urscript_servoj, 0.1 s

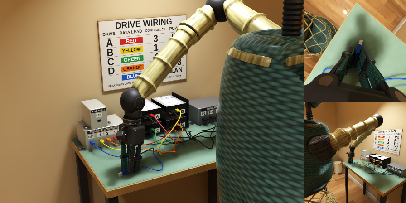R joints 115 5 54 113 -71 -44 -12, 538 174 22, -7 13 -99, 97 25 -4, 19. Torso joints 595. Base. Camera -493 692 619, 82 -49 -30, -52 -85 -3
servoj([2.0043, 0.0898, 0.9496, 1.9724, -1.2404, -0.7661, -0.2168])
rq_move(212)
set_torso([0.595])
set_base([0.000, 0.000, 0.0000])

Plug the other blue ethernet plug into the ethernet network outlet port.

servoj([2.0038, 0.0905, 0.9496, 1.9721, -1.2400, -0.7661, -0.2177])
rq_move(234)
set_base([0.000, 0.000, 0.0002])
